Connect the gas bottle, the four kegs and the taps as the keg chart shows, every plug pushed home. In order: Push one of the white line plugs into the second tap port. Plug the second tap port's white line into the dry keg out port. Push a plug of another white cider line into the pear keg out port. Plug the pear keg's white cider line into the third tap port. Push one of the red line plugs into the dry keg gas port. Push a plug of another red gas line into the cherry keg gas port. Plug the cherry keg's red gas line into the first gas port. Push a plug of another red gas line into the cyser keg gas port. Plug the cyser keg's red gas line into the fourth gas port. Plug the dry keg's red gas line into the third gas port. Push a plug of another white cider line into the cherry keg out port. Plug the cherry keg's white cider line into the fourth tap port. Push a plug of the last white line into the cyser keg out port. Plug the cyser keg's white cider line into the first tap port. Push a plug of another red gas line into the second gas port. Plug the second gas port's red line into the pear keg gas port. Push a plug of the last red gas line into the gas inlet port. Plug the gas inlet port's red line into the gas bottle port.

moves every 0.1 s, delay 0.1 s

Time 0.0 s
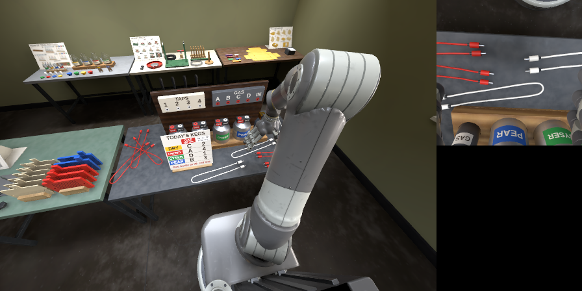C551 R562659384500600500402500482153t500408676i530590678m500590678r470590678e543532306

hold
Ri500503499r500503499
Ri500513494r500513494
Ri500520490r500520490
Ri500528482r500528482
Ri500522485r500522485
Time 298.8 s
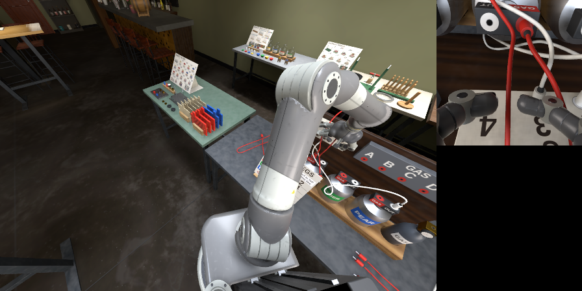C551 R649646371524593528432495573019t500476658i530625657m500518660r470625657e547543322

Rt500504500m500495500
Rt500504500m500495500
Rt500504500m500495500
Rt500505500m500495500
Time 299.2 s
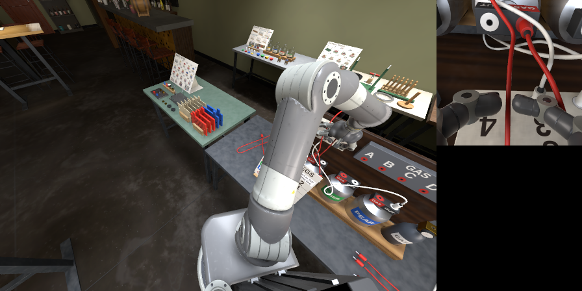C551 R649646371524593528432495573009t500480658i530625657m500512660r470625657e547543322

Rt500505499m500495500
Rt500505499m500495500
Rt500505499m500495500
Rt500505500m500495500
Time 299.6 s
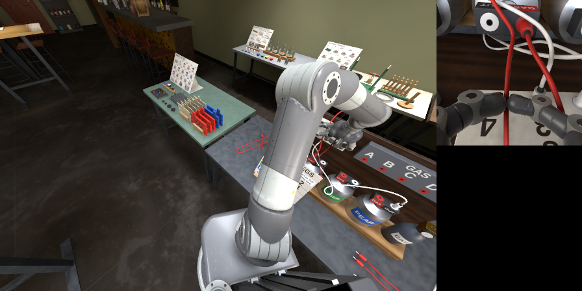C551 R649646371524593528432495573000t500485659i530625657m500507661r470625657e547543322

Rt500505499
Rt500504497i500499501m500494496r500499501
Rt500510493i500495504m500484489r500496503
Rt500515490i500493506m500477483r500493506
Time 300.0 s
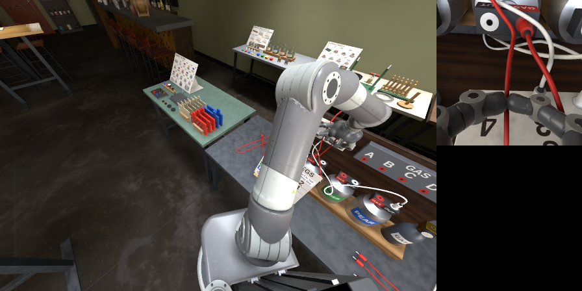C551 R649646371524593528432495573000t500486659i530624658m500507661r470623658e547543322

Rt500517489i500493506m500475482r500493506
Ri500492506r500492506
Rt500516489i500492506r500492506
hold
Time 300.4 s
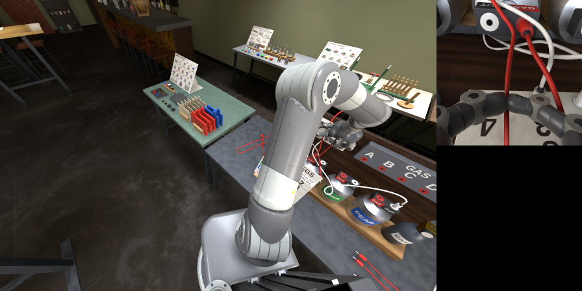C551 R649646371524593528432495573000t500486659i530615665m500506661r470615665e547543322

Rt500510492i500500501m500484488r500501500
Rt500500496i500508494m500500495r500508494
Rt500493498i500512490m500512498r500511491
Rt500492499m500514499
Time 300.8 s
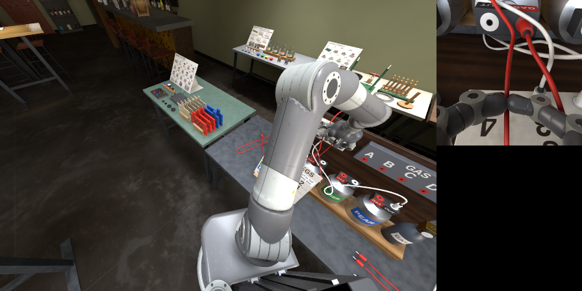C551 R649646371524593528432495573000t500486658i530616664m500508660r470617664e547543322

Rt500491501i500506494m500513501r500506494
Rt500496501m500506501
Rr500502498
hold
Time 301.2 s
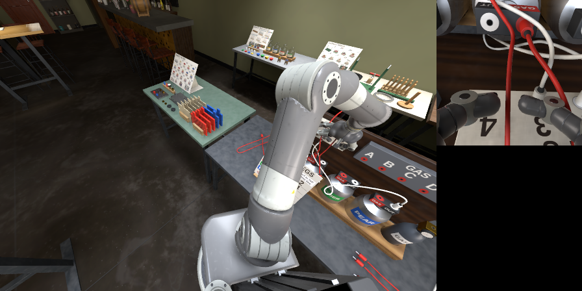C551 R649646371524593528432495573019t500478658i530624657m500520660r470624657e547543322

R502501501e500503504
R503502503e502504506
R503503503i500500501e503503504
R503502502m500500501e503503503
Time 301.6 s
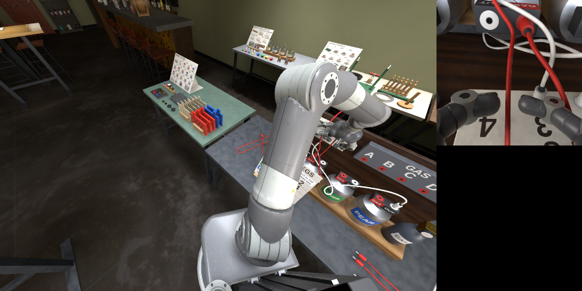C551 R650647372524593528432495573019t500478658i530624657m500520660r470625656e547544323

R502501501i500500501
hold
hold
Rt500504500m500495500
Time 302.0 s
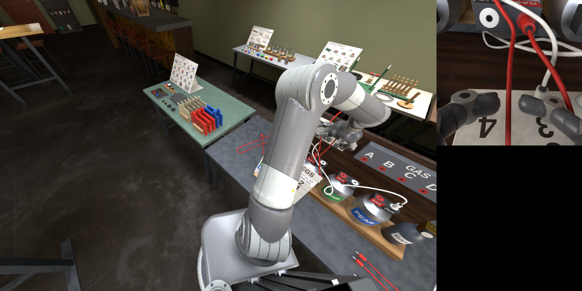C551 R651647372524593528432495573019t500478658i530624658m500520661r470625657e548545324

Rt500505500m500494500
hold
Rt500504500m500494500
Rt500503500m500494500
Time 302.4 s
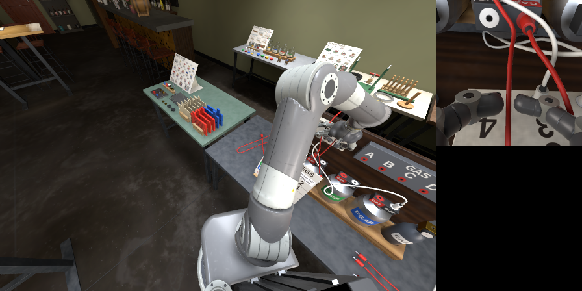C551 R651647372524593528432495573010t500482658i530623659m500515661r470625657e548545324

Rt500503500m500494500
Rt500504499m500494499
Rt500505499m500494499
Rt500505499m500497499
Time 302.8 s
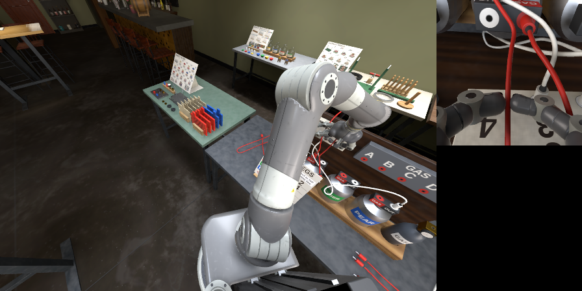C551 R651647372524593528432495573003t500484659i530623659m500510661r470625657e548545324

Rt500506496i500500499m500490494r500497503
Rt500511493i500497503m500481488r500495505
Rt500515490i500493506m500474482r500493506
Ri500492506r500492506
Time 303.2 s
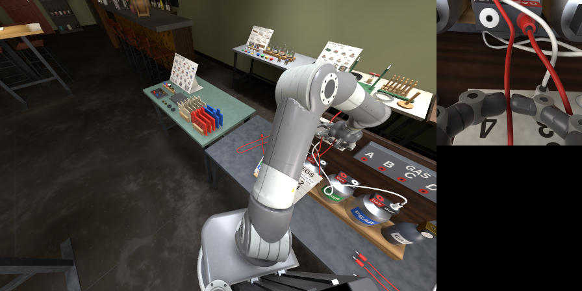C551 R651647372524593528432495573001t500486658i530620662m500510661r470622659e548545324

Ri500492506r500492506
Ri500493505r500492506
Ri500493505r500492505
Ri500494504r500492505
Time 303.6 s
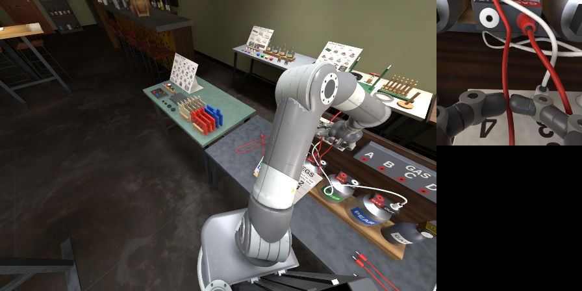C551 R651647372524593528432495573000t500486658i530611668m500509660r470612667e548545324

Rr500492505
Ri500499501r500492505
R500499500i500498501r500492505
R501492500i500499501r500494503
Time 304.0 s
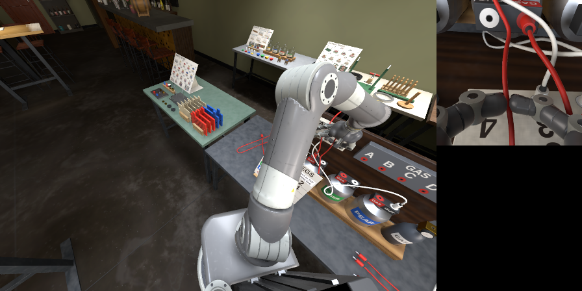C551 R651647372524593528432495573000t500486658i530607671m500509660r470603673e548545324

R501484501
R501481501m500476484r500498501
R501481501i500502498r500497501
R501481501t500513492i500502499m500478486
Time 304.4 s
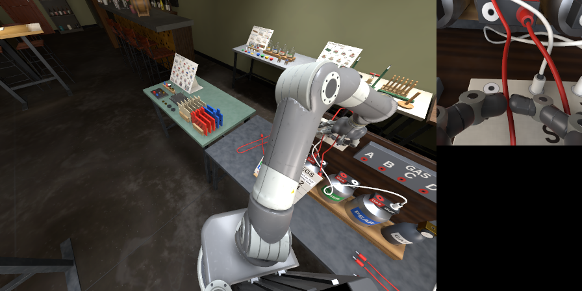C551 R651641372524593528432495573000t500486658i530605672m500509660r470598675e547543323

R501480501t500511493m500481488r500497501
R501477501501500499500t500512492i500497501m500479486r500498501e495495495
R501474501502500498500t500514491i500498501m500477484e492493492
R500472501503500498500m500476484r500499500e493492490
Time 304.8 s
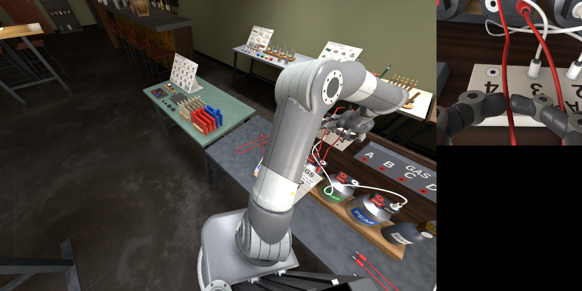C551 R652631373525592529431496573000t500486658i530605672m500509660r470595676e545541320

R500472500502500498500t500511493i500495502m500480488r500499500
R500472500502501497500t500508496i500494503m500485492r500497501
R500472500502501497500t500507496m500488493r500498501
R500472500502500498500i500495502r500500501
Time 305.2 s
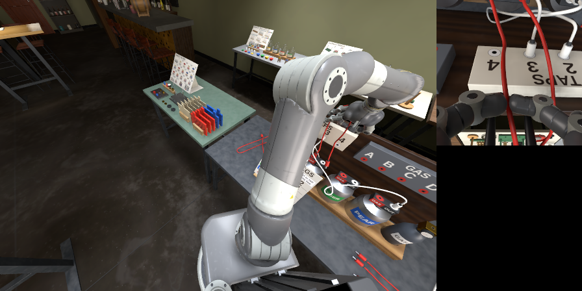C551 R652619373529590532432496573001t500485658i530600674m500509661r470593677e542537315

R500471500503500498500r500501499
R499471497503500497500m500487493r500502499
R498471494503500497500i500498501e491491484
R497470492503500497500e491492483
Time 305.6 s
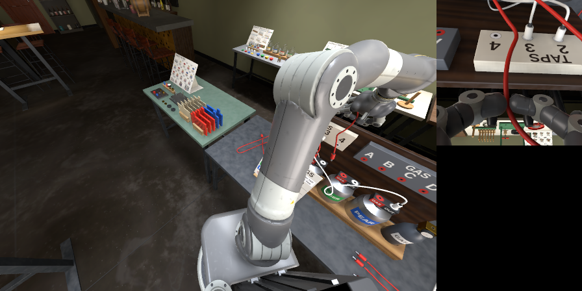C551 R652606372533587536432495573001t500485658i530596676m500509661r470593677e539534309

R498470493503500497500
R498471493503500496500
R498473493502500497500
R498483496501500498500
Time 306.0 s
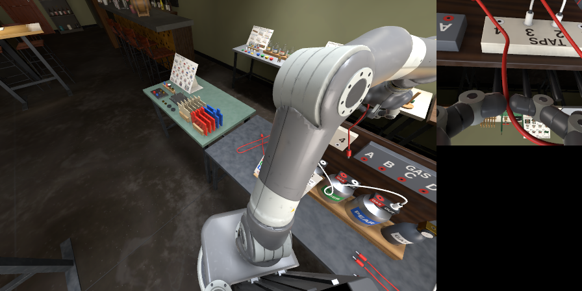C551 R651593369537584540431496572001t500485658i530595676m500509661r470594676e536530300

R500494499
hold
hold
hold
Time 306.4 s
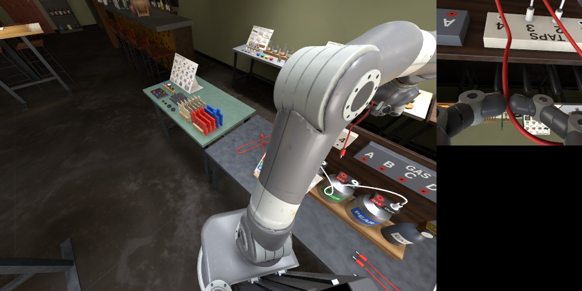C551 R650590368538583541431496573001t500485658i530595676m500509661r470594676e535528297

hold
hold
hold
hold
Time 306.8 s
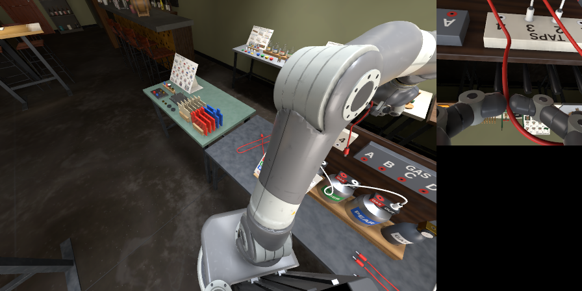C551 R650590368538583541431496572001t500485658i530595676m500509661r470594676e535528297

hold
hold
hold
hold
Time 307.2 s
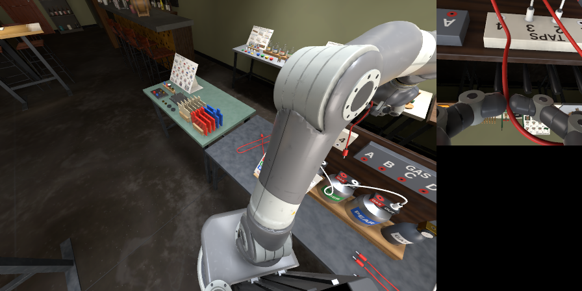C551 R650590368538583541431496572001t500485658i530595676m500509661r470594676e535528297

hold
hold
hold
hold
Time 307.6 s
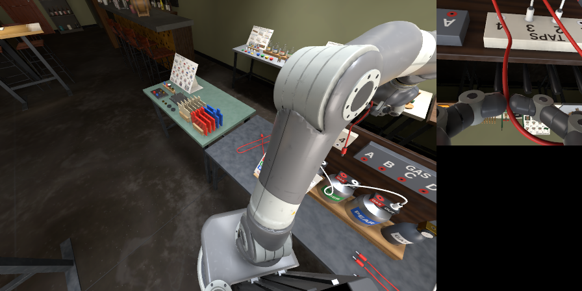C551 R650590368538583541431496572001t500485658i530595676m500509661r470594676e535528297

R499499493502503502500
R499499486504508504500
R499498480506514507500e495496491
R498499478508519510500e493497492
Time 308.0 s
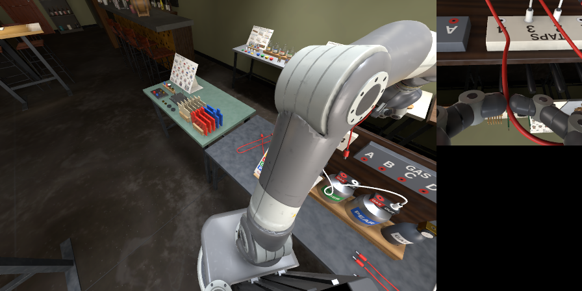C551 R650590364538583541438490578001t500485658i530595677m500509661r470594676e535528295

R497499478508522511500m500486492e492498494
R497498478507523511500t500509494m500484490e490500499
R497498478507524510500t500511494m500482489e487501505
R497500479507524509500t500512493m500480487e485504511
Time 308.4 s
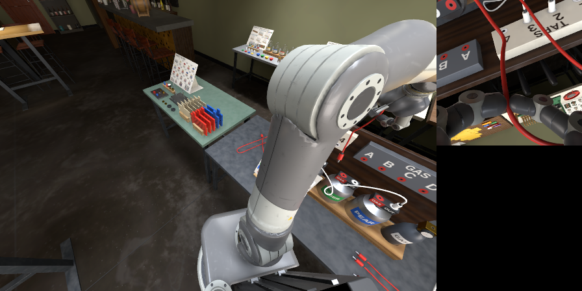C551 R649589353539584538475470592000t500485658i530595677m500509660r470594677e529527293

R497501480506524508500t500513492m500478486e483506517
R497501480506525507500t500515491m500476484
R497500481506525505500
R496501480506525504500
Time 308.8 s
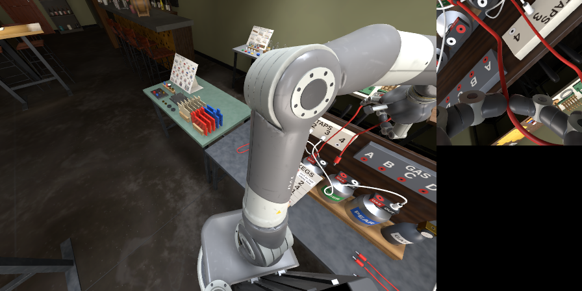C551 R648589345542585532509461592000t500486658i530595677m500509660r470594677e523529299

R496501480507526502500
R497502481507526501500
R496503482508525500500
R496504482508525499500e479524532
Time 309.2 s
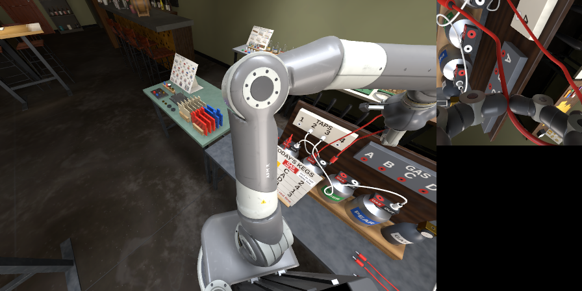C551 R646590336551583523544452576000t500486658i530595677m500509660r470592678e514536310

R496504482509525497500e479528533
R497504482510525496500e481529531
R497504482511524495500e483530530
R497504481511524495500
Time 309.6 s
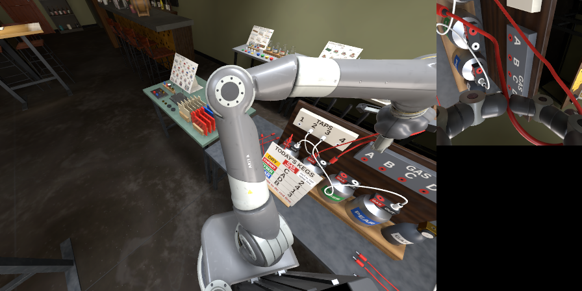C551 R644593329560579513566442547000t500486658i530595677m500509660r470584681e505547324

R497504481512524494500
R497504482513524494500
R496505482515524494500
R497507482515523494500
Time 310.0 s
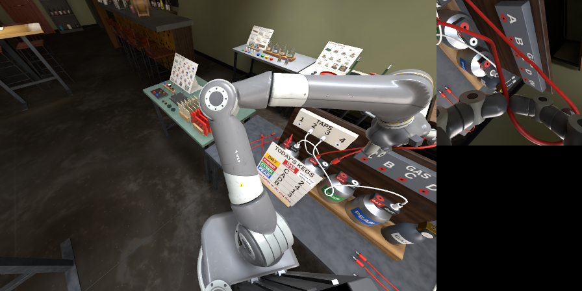C551 R643596322568573504572432511000t500486658i530595677m500509660r470579682e500560336

R497507482515522494500
R497507481516522495500
R497507481517523496500
R498507481517522497500
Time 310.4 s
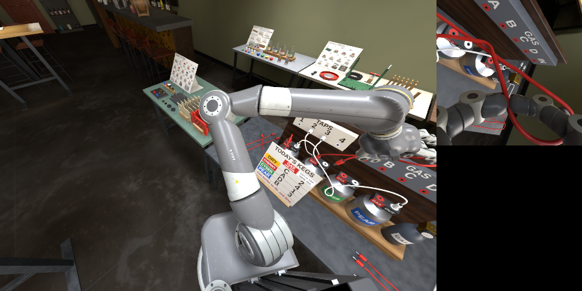C551 R641600315572569498565430471000t500486658i530595677m500509660r470573684e499573344

R498508482516522498500e509528517
R497510482517522499500e512526516
R497511483517521501500
R497511483517520502500
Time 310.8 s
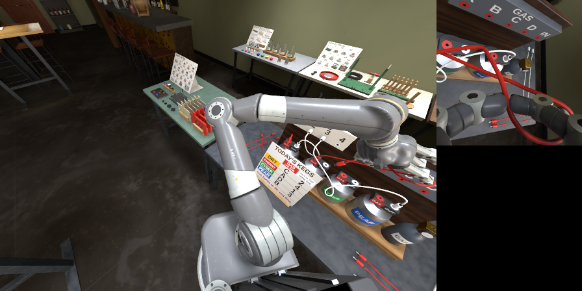C551 R640605309572569493549443435000t500486658i530595677m500509660r470573684e503584351

R498512483516520503500
R498513484516521505500
R498514484516521506500
R498514485515520507500
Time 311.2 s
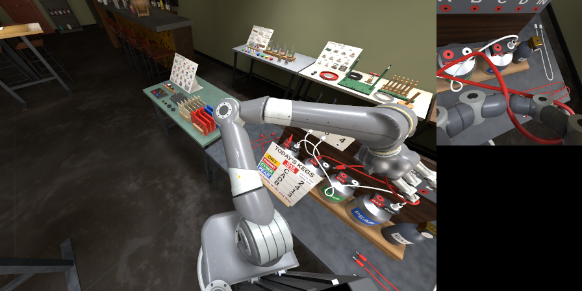C551 R639611303565576492528466410000t500486658i530595677m500509660r470575683e509587354

R498515486514520509500
R498517486514520510500
R498518486513520510500e528496502
R498519486512521511500
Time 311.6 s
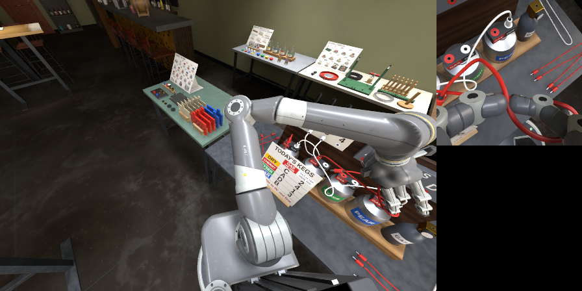C551 R637620298551586493497493400000t500486658i530595677m500509660r470580682e522585356

R498520488512521511500
R499521488511520512500
R498522488510521513500
R498524488509521513500
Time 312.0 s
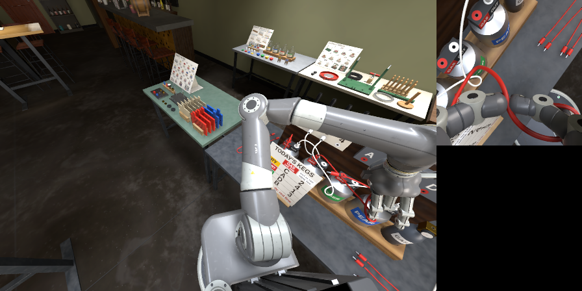C551 R636629294534594496464508407000t500486658i530595677m500509660r470580682e536583355

R498527488508521513500
R498529488507521513500
R498533488505520513500
R498537488504517513500e536513497
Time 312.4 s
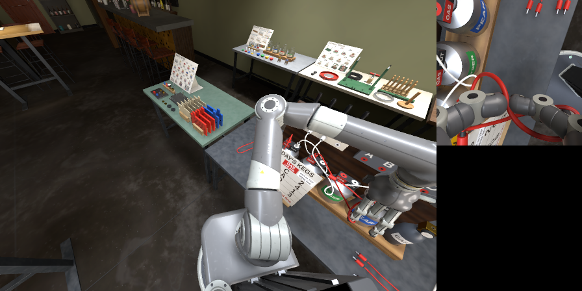C551 R636640291517598499437510423000t500486658i530595677m500509660r470581682e546583354

R497540490502511512500
R497540491501505510500
R498532494500501507500
R498522496
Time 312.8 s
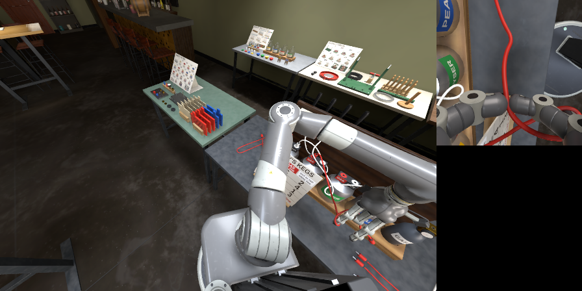C551 R635657287502600501424502435000t500486658i530595677m500509660r470582681e559590353

R498511497
R498504498499498501500
hold
hold
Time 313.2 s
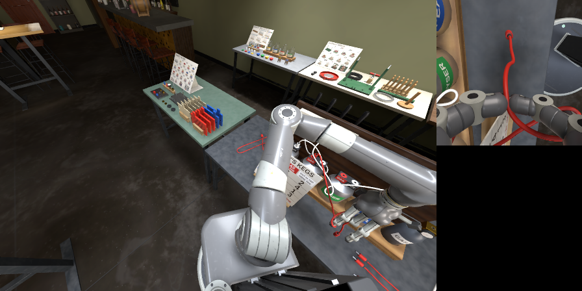C551 R635661287500600501424500435000t500486658i530595677m500509660r470582681e562593353

hold
hold
hold
hold
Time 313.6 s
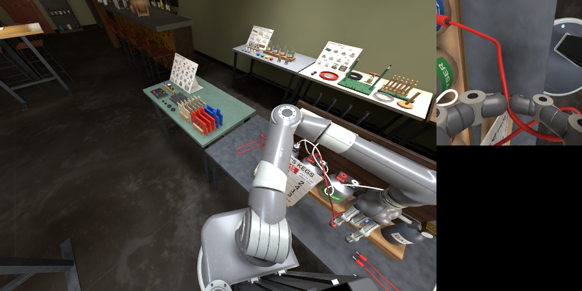C551 R635661287500600500424500435000t500486658i530595677m500509660r470582681e562593353

hold
hold
hold
hold
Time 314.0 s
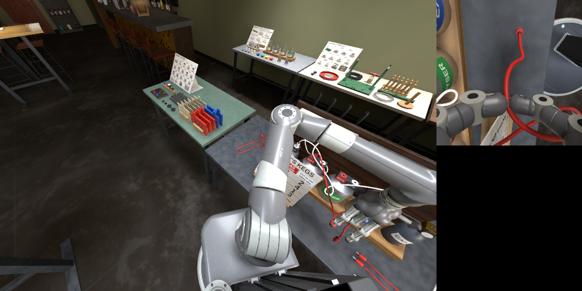C551 R635661287500600500424500435000t500486658i530595677m500509660r470582681e562593353

hold
hold
hold
hold
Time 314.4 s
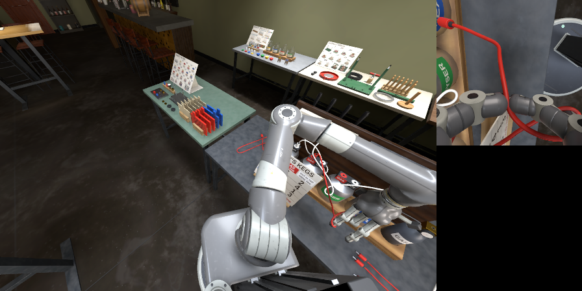C551 R635661287500600500424500435000t500486658i530595677m500509660r470582681e562593353

hold
hold
hold
hold
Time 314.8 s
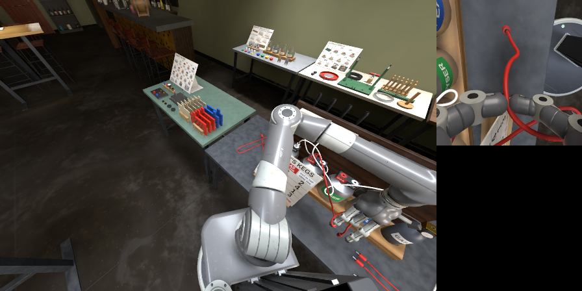C551 R635661287500600500424500435000t500486658i530595677m500509660r470582681e562593353

hold
hold
hold
hold
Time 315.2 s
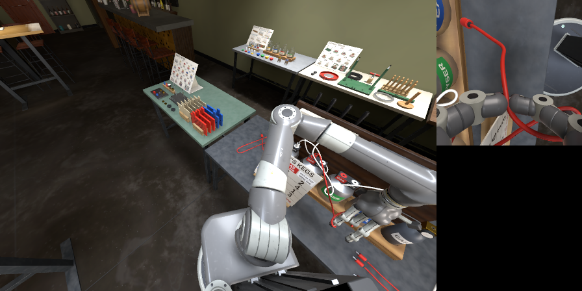C551 R635661287500600500424500435000t500486658i530595677m500509660r470583681e562593353

hold
hold
hold
hold
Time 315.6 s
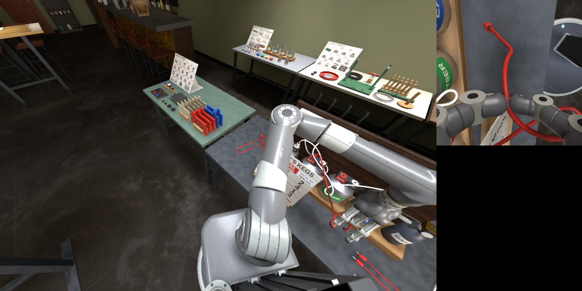C551 R635661287500600500424500435000t500486658i530595677m500509660r470583681e562593353

hold
hold
hold
hold
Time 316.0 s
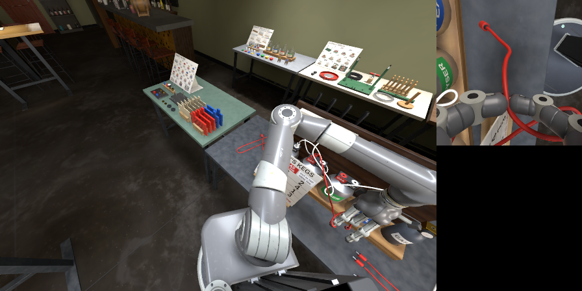C551 R635661287500600500424500435000t500486658i530595677m500509660r470583681e562593353

hold
hold
hold
hold
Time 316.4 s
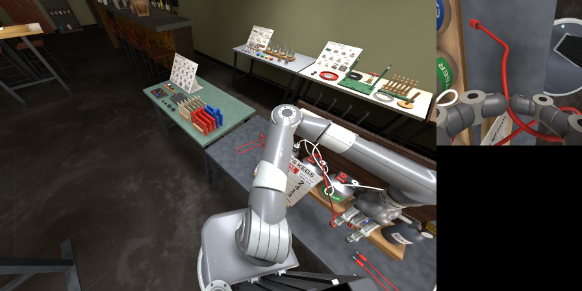C551 R635661287500600500424500435000t500486658i530595677m500509660r470583681e562593353

hold
hold
hold
hold
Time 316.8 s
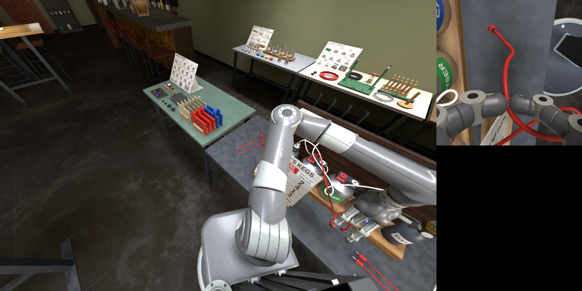C551 R635661287500600500424500435000t500486658i530595677m500509660r470583681e562593353

hold
hold
hold
hold
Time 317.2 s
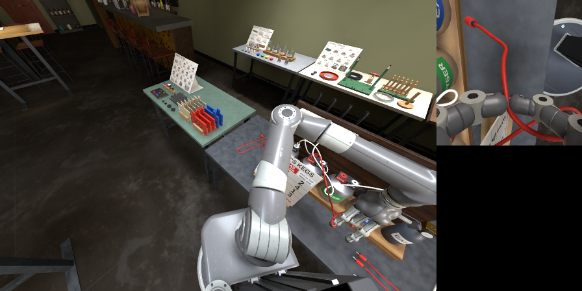C551 R635661287500600500424500435000t500486658i530595677m500509660r470583681e562593353

hold
hold
hold
hold
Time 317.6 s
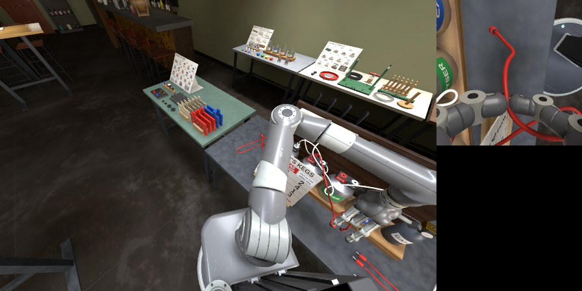C551 R635661287500600500424500435000t500486658i530595677m500509660r470583681e562593353

hold
hold
hold
hold
